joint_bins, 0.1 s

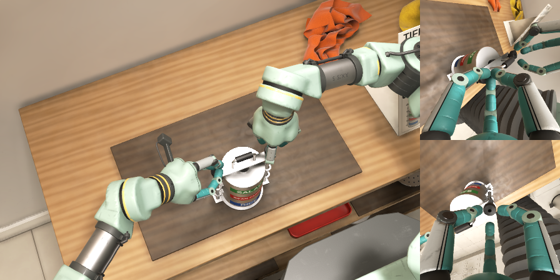R joints 92 8 -78 98 -132 128 18, 437 36 225, 0 0 -100, -89 -46 0, 30, tips 0 -23 146, 20 12 146, -20 11 146. L joints 78 70 -82 121 -76 48 -53, 441 166 212, 20 -80 -57, 13 -56 82, 2, tips 0 10 147, 8 -3 146, -8 -3 146. Torso joints 412. Base. Camera 61 313 1205, 41 -15 -90, -39 -92 -3

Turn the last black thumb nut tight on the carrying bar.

127 129 128 128 130 125 122 40 128 128 128 128 128 128 128 128 128 128 128 128 128 128 128 128 15 128 128 128 128 128 128 128 128 128 128 128 128 128
